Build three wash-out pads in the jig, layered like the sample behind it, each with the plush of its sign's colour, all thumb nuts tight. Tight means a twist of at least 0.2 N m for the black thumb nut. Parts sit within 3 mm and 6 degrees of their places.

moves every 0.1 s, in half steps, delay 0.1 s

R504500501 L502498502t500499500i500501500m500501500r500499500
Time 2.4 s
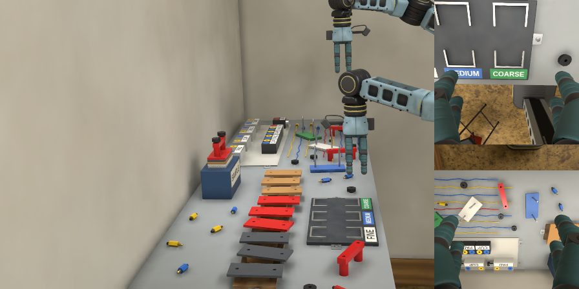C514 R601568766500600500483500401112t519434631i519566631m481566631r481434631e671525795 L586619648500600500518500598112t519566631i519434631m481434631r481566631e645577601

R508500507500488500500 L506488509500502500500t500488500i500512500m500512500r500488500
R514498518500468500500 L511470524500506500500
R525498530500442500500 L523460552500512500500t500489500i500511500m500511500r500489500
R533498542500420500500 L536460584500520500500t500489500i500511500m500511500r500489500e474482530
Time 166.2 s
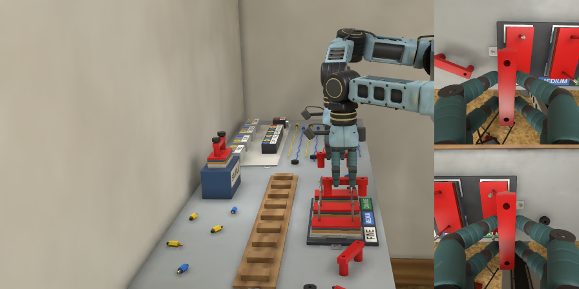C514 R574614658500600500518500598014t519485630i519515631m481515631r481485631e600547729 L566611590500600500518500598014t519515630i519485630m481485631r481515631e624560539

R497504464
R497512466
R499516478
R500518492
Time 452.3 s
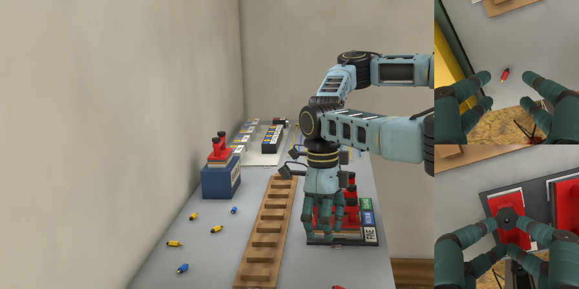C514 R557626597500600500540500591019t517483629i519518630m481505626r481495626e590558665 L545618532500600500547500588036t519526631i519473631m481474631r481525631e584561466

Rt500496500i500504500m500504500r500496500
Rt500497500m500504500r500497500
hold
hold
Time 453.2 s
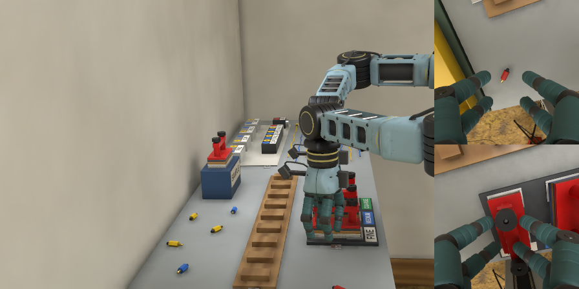C514 R557626597500600500541500591030t518477630i519523631m481517629r481483629e590558665 L545618532500600500547500588036t519526631i519473631m481474631r481525631e584561466

Rt500499501m500505502r500495502
Rm500503501r500497501
Rr500498501
hold
R505484503
R508460507
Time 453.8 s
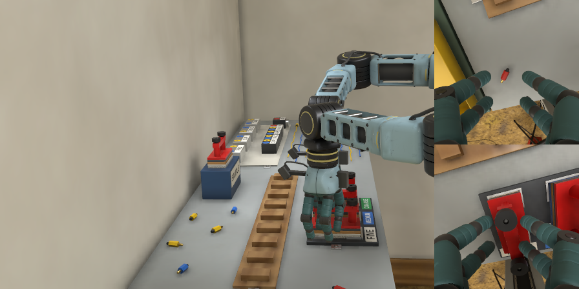C514 R557626597500600500541500591032t518476631i519524631m481524631r481476631e590558665 L545618532500600500547500588036t519526631i519473631m481474631r481525631e584561466

R523438520500498500500
R543426540500496500500
R566436562500492500500m500501500
R582458579500490500500
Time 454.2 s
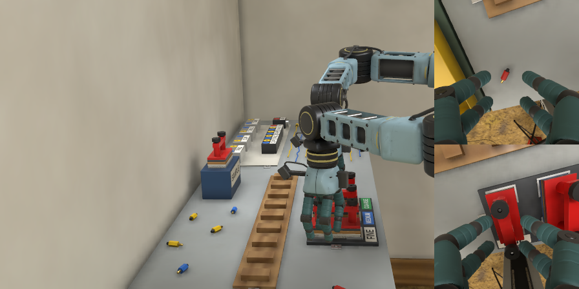C514 R560617600500600500540500592032t518476631i519524631m481524631r481476631e592554669 L545618531500600500547500588036t519526631i519473631m481474631r481525631e584561466

R590484587500488500500
R592508589502488498500
R581526577502490498500
R561542555e555516546
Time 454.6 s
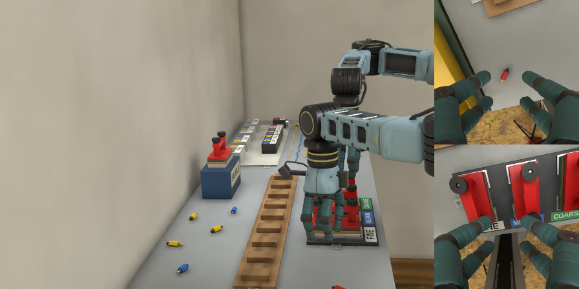C514 R574612613499600500534501594032t518476631i519524631m481525631r481476631e605552684 L545618532500600500547500588036t519526631i519473631m481474631r481525631e584561466

R535540531
R517528515
hold
hold
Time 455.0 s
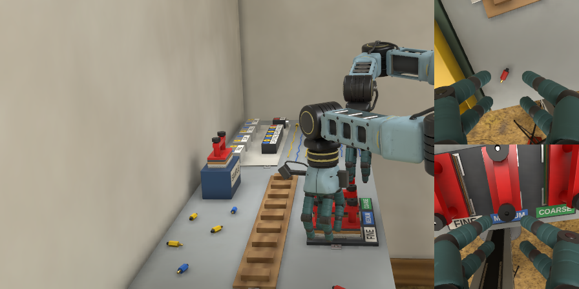C514 R582619621500600500532500595032t518476631i519524631m481525631r481476631e612555690 L545618532500600500547500588036t519526631i519473631m481474631r481525631e584561466

hold
R502502502500482500500
R501506504500466500500
R501516506500456500500
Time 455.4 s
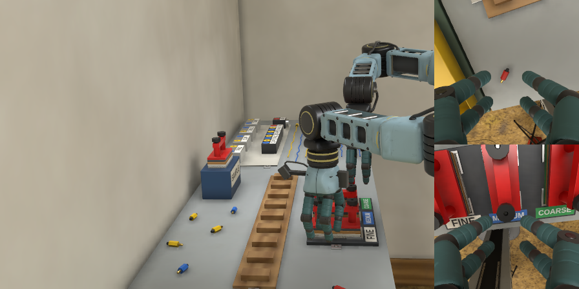C514 R582619621500600500527500596032t518476631i519524631m481525631r481476631e612555690 L545618532500600500547500588036t519526631i519473631m481474631r481525631e584561466

R502522508500458500500
R503528505500472500500
R503528504
R502520500
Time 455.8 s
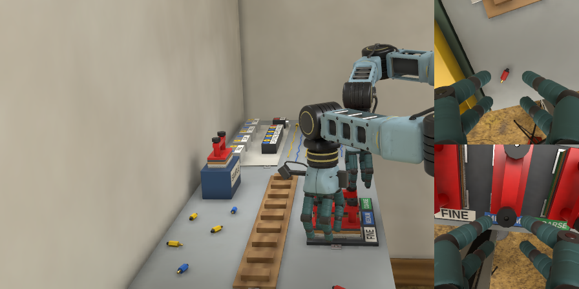C514 R582623622500600500505500600032t518476631i519524631m481525631r481476631e613556691 L545618532500600500547500588036t519526631i519473631m481474631r481525631e584561466

R502510500
hold
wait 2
Rt500511500i500489500m500489500r500511500
hold
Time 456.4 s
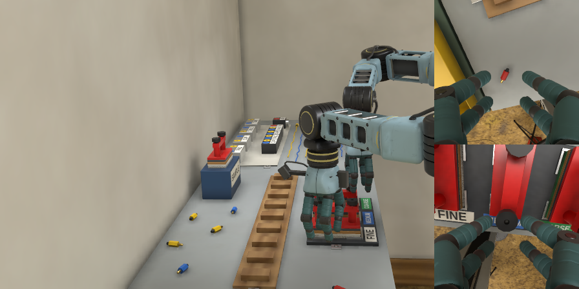C514 R582625622500600500504500600032t518476631i519524631m481525631r481476631e613558691 L545618532500600500547500588036t519526631i519473631m481474631r481525631e584561466

Rt500502499i500497500m500497500r500503499
Rt500508496i500488495m500489496r500512495
Rt500519490i500472485m500476487r500525486
Rt500528485i500460474m500463476r500537475
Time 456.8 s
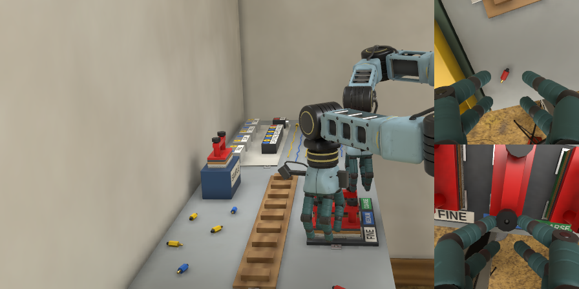C514 R582625622500600500504500600022t518481631i519519631m481517631r481484630e613558691 L545618532500600500547500588036t519526631i519473631m481474631r481525631e584561466

Rm500471480r500529480
Rt501528486i500460475r500525483
Rm500475483
R502500502
hold
R502500502
R502500502500504500500
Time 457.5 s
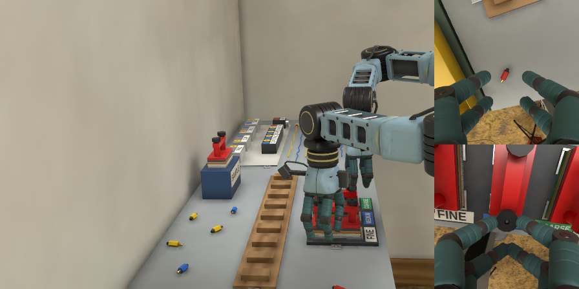C514 R582626622500600500504500600018t519484630i519518630m481506626r481496626e613558691 L545618532500600500547500588036t519526631i519473631m481474631r481525631e584561466

R504500499500512500500
R504500497500518500500
R504500497498522500500
R502500498498520500500
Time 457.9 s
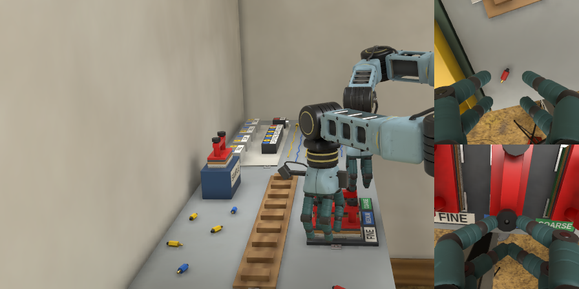C514 R582626622500600501511499599018t519483630i519518630m481506626r481496626e612558691 L545618532500600500547500588036t519526631i519473631m481474631r481525631e584561466

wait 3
Rt500521491i500468483m500480488r500519488
Rt500507498i500488496m500493497r500507497
Rt500499500i500501500m500501500r500499500
R504500501t500497500i500503500m500503500r500497500
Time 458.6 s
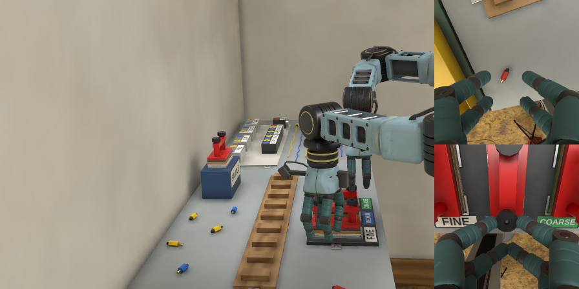C514 R582626621500600500517500599020t518483630i519518630m481507627r481496626e612558691 L545618532500600500547500588036t519526631i519473631m481474631r481525631e584561466

R504500501500502500500t501495500i500505500m500505500r500495500
Rt501494500i500506500m500511502r500487503
Rt501494501m500512504r500485504
Rt500498501i500502501m500511504r500486504
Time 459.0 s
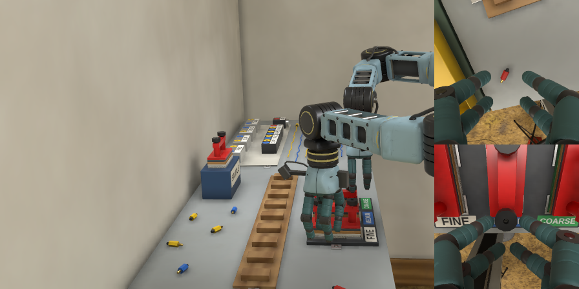C514 R582626622500600500518500598031t519477630i519524631m481514628r481488627e613558691 L545618532500600500547500588036t519526631i519473631m481474631r481525631e584561466

Rm500508502
Rm500505501r500495501
Rr500497501
hold
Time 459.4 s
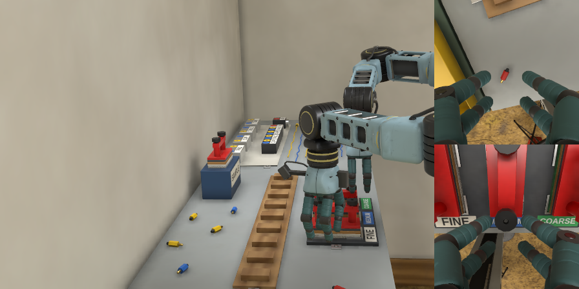C514 R582626622500600500518500598033t519476631i519525631m481523631r481477631e613558691 L545618532500600500547500588036t519526631i519473631m481474631r481525631e584561466

hold
Rm500501500
R500496500
R494474493
R482454481500502500500
R453456453500506500500e445472454
R426476428500510500500e419482427
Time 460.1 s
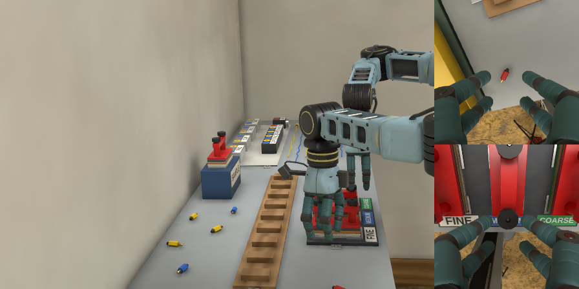C514 R581622621500600500518500598033t519476631i519525632m481524631r481476631e611557690 L545618532500600500547500588036t519526631i519473631m481474631r481525631e584561466

R405492407500512500500
R402498402500512502500
R415500414500512502500
R435500432
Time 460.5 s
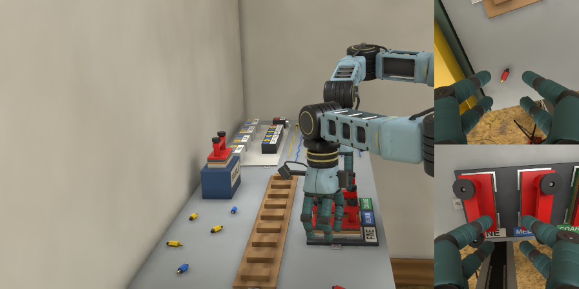C514 R566619607501600501524499597033t519476631i519525632m481524631r481476631e597555676 L545618532500600500547500588036t519526631i519473631m481474631r481525631e584561466

R461498459498506502500
hold
hold
hold
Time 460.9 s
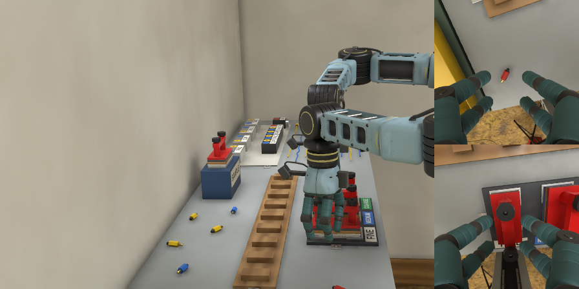C514 R557619597501600501528499596033t519476631i519525632m481524631r481476631e590555666 L545618531500600500547500588036t519526631i519473631m481474631r481525631e584561466

hold
R500514502
R500528502
R502536502
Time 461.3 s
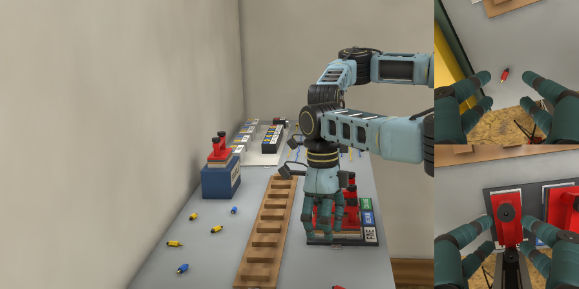C514 R557620598500600500528500596033t519476631i519525632m481524631r481476631e590555666 L545618532500600500547500588036t519526631i519473631m481474631r481525631e584561466

R502532502
R502520502
R502510502
hold
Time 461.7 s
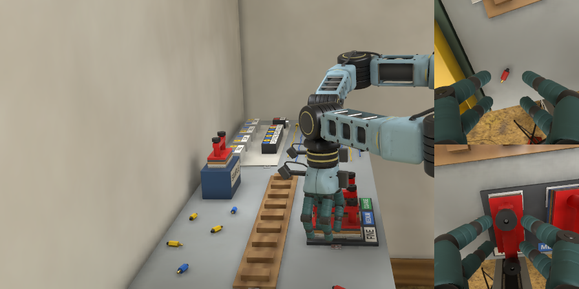C514 R557625598500600500528500596033t519476631i519525632m481524631r481476631e590558665 L545618532500600500547500588036t519526631i519473631m481474631r481525631e584561466

hold
hold
Rt500511500i500488500m500489501r500511500
Rt500504499i500493498m500495499r500506499
Rt500514495i500479492m500480493r500521492
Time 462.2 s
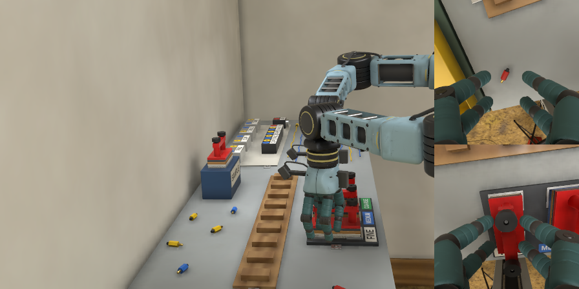C514 R557626598500600500528500596025t519480632i519521632m481521631r481479631e590558665 L545618532500600500547500588036t519526631i519473631m481474631r481525631e584561466

Rt500522489i500467482m500469483r500531483
Rt500528485i500460474m500464476r500536476
Rt500527486i500461475m500475483r500525483
Rt500528486i500459474m500476484r500524484
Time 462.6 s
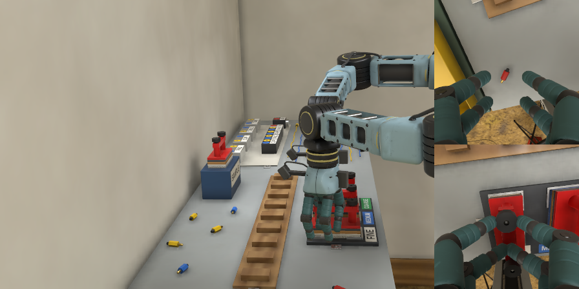C514 R557626598500600500528500596020t518482630i519518630m481505625r481496625e590558665 L545618532500600500547500588036t519526631i519473631m481474631r481525631e584561466

R502498502498500502500
hold
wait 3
R500498500500504500500
R500498500500512500500
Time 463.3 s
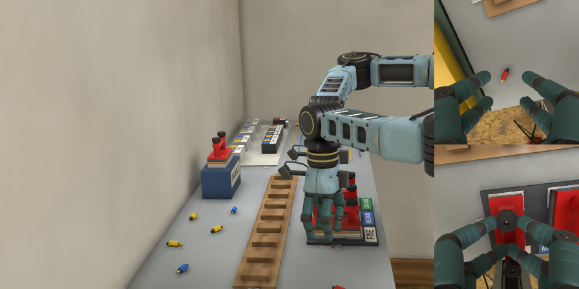C514 R557626598500600500528500596020t518482630i519518631m481506626r481496625e590558666 L545618532500600500547500588036t519526631i519473631m481474631r481525631e584561466

R502498498500520500500
R502498498500524500500
R502498498500520500500
R500498500
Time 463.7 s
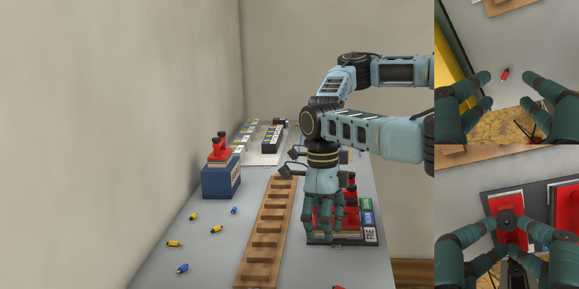C514 R557626597500600500537500593020t518483630i519518631m481506626r481496625e590559665 L545618532500600500547500588036t519526631i519473631m481474631r481525631e584561466

hold
Rt501522490i499465480m500482489r500518489
Rt501516494i499473487m500489495r500510495
Rt500512496i499479491m500495498r500505498
Rt500506498i500489496m500497499r500503499
R502498502498500502500t500501500i500499500m500499500r500501500
Rt500499500i500502500m500501500r500499500
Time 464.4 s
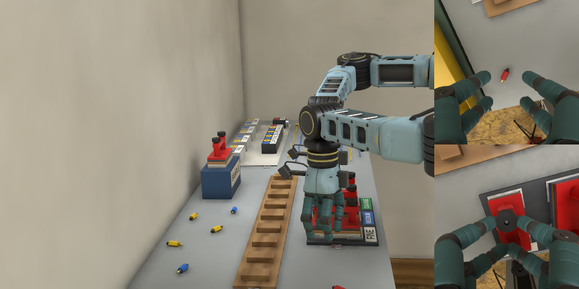C514 R557626597500600500541500591021t518482630i519519631m481507627r481495626e590559665 L545618532500600500547500588036t519526631i519473631m481474631r481525631e584561466

Rt500497500i500504500m500503500r500497500
Rt500491500i500508500m500512502r500487502
Rt500489500i500509500m500515503r500483503
Rt500494500i500505500m500515503r500483503
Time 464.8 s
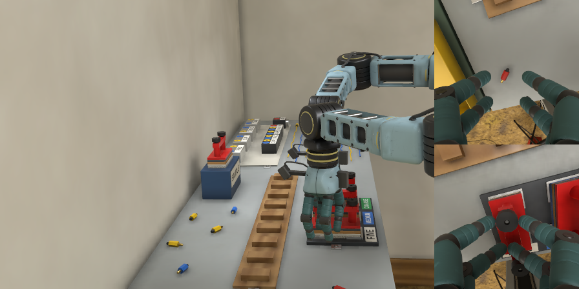C514 R557626597499600500541501591029t518478630i519523631m481510627r481491627e590558665 L545618532500600500547500588036t519526631i519473631m481474631r481525631e584561466

Rm500511502r500488502
R502488502t500501501m500507502r500493502
R502470502m500505501r500496501
R497460507r500497501
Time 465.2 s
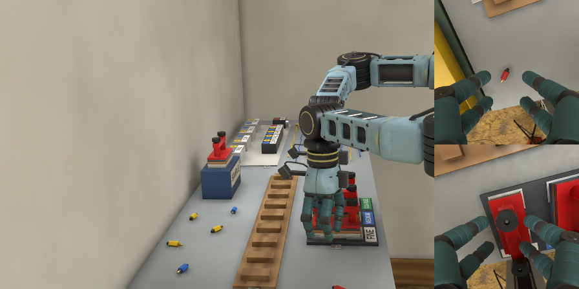C514 R557626597499600500541501591040t518472631i519528631m481525630r481475630e590558665 L545618532500600500547500588036t519526631i519473631m481474631r481525631e584561466

R488462513
R483472516
hold
hold
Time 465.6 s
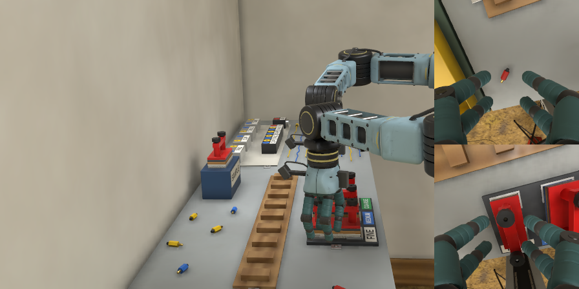C514 R555619598499600500541501591040t518472631i519528631m481528631r481472631e591556666 L545618532500600500547500588036t519526631i519473631m481474631r481525631e584561466

hold
hold
hold
Rt500494502i500505502m500506502r500494502
Rt500482503i500518503m500518503r500482503
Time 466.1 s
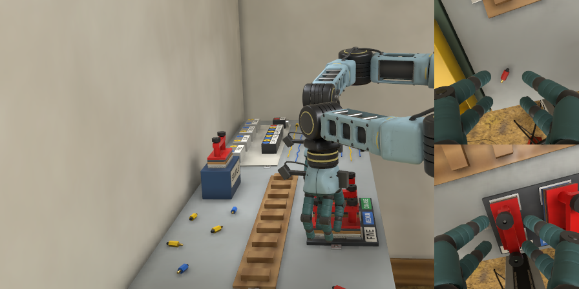C514 R554619599499600500541501591040t518472631i519528631m481528631r481472631e591556666 L545618532500600500547500588036t519526631i519473631m481474631r481525631e584561466

Rt500474502i500530502m500530502r500470502
Rt500469498i500533499m500533499r500467499
Rt500477497r500475497
Ri500514497m500514497r500486497
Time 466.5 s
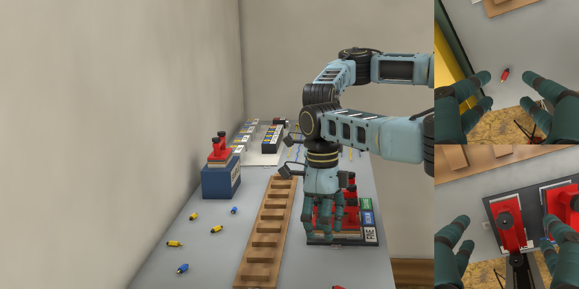C514 R554619599499600500541501591098t518443633i519557634m481557634r481443634e591556666 L545618532500600500547500588036t519526631i519473631m481474631r481525631e584561466

hold
hold
Rt500506500i500495500m500495500r500505500
Rt500512500i500488500m500489500r500511500
Rm500489500r500511500
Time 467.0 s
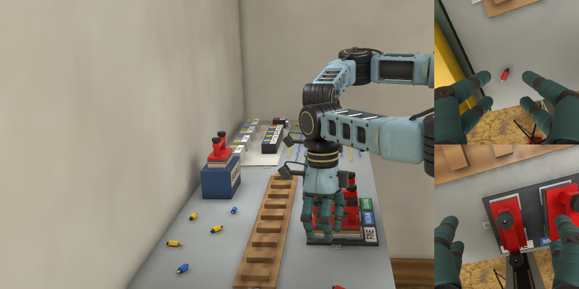C514 R554619599499600500541501591112t518435632i519565631m481565631r481435631e591556666 L545618532500600500547500588036t519526631i519473631m481474631r481525631e584561466

Rt500510499i500490499m500490499r500510499
Rt500510499i500490499m500490499r500510499
Rt500511500i500490500m500489500r500510500
Rt500512500i500489500m500488500r500511500
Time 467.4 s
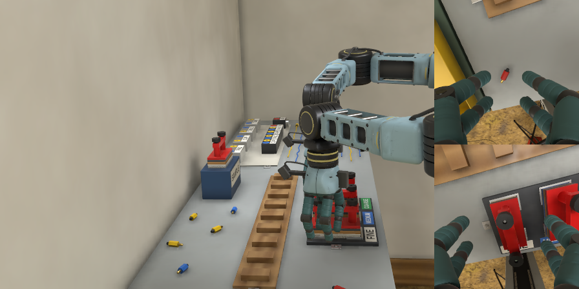C514 R554619599499600500541501591086t518449631i519552631m481552631r481448631e591556666 L545618532500600500547500588036t519526631i519473631m481474631r481525631e584561466

Rt500512500i500488500m500488500r500512500
Rt500512500i500489500m500489500r500511500
Rt500512500i500489500m500488500r500511500
Rt500505500i500489500m500489500r500511500
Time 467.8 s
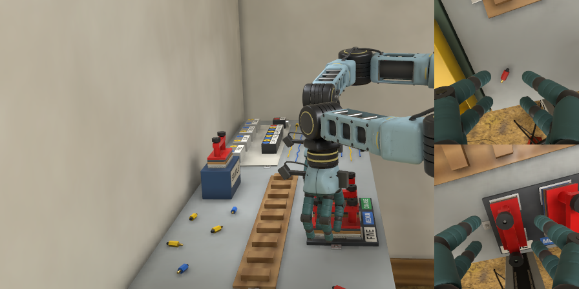C514 R554619599499600500541501591060t518463631i519539631m481539631r481460631e591556666 L545618532500600500547500588036t519526631i519473631m481474631r481525631e584561466

Rt500505500i500495500m500495500r500505500
Ri500495500m500495500r500505500
Rt500505499i500495499m500494499r500505499
Rt500512497i500483496m500483496r500517496
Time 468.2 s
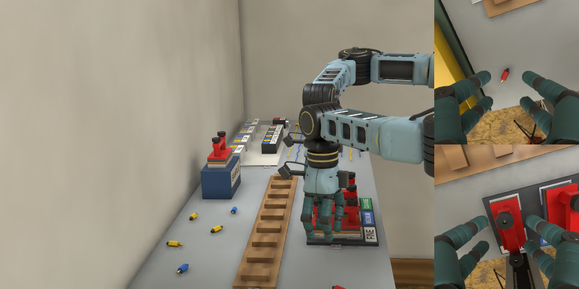C514 R554619599499600500541501591044t518471631i519531631m481530631r481469631e591556666 L545618532500600500547500588036t519526631i519473631m481474631r481525631e584561466

Rt501500500i500498500m500499500r500502500
Rt500497501
hold
hold
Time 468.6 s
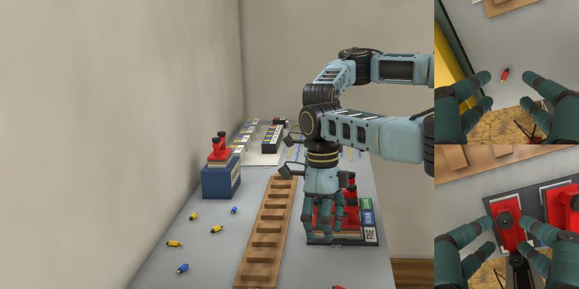C514 R554619599499600500541501591033t519475631i519524630m481524630r481476630e591556666 L545618532500600500547500588036t519526631i519473631m481474631r481525631e584561466

Ri500502500
hold
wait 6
R512508498500490498500t500504499i500495499m500495499r500505499
R519518492502480498500t500513497i500481495m500481495r500519495
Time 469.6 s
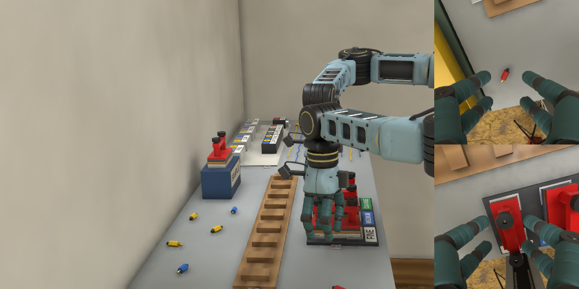C514 R554619599499600500541501591040t518472631i519528631m481527631r481472631e591556666 L545618532500600500547500588036t519526631i519473631m481474631r481525631e584561466

R521526492502478498500t500505499i500493499m500493499r500507499
R515528495500484500500t500514496i500479493m500478493r500522493
R508526498t500496501i500507502m500507502r500493502
R504524501
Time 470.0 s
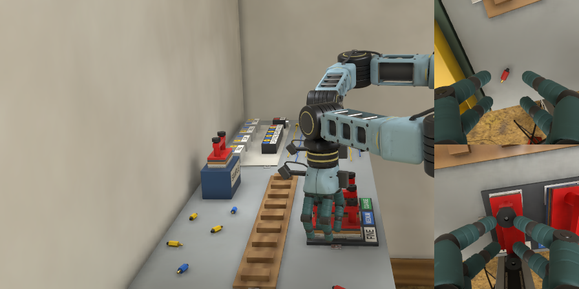C514 R557623597501600500531500595013t518483629i519513628m481512628r481488628e590557665 L545618532500600500547500588036t519526631i519473631m481474631r481525631e584561466

R502516502t500492503i500513505
Ri500515505
Ri500518506
R503514504i500520506
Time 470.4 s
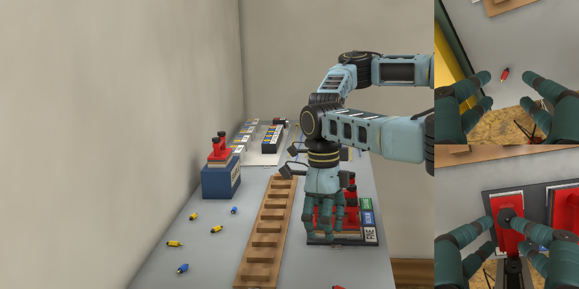C514 R557624597499600500530500595020t518476631i519513626m481523631r481477631e590558665 L545618531500600500547500588036t519526631i519473631m481474631r481525631e584561466

Ri500522507
Rt500509500i500499503m500501500
Rt500520496i500493501
Rt500521495i500491499
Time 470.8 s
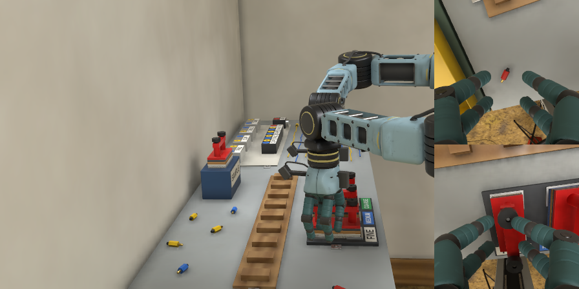C514 R557624597499600501530499595016t518480631i519512626m481523631r481477631e590558665 L545618531500600500547500588036t519526631i519473631m481474631r481525631e584561466

Rt500522492i500486494
Rt500524489i500486492
Rt501525486i500488493
Rt501523484i500492495
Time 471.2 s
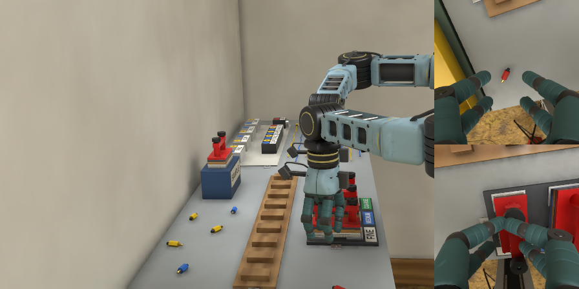C514 R557625596499600500530500596000t518494628i519504623m481524631r481477631e590558665 L545618531500600500547500588036t519526631i519473631m481474631r481525631e584561466

Rt501523485i500491496
Rt500518492
Rt500512496
Rt499510497
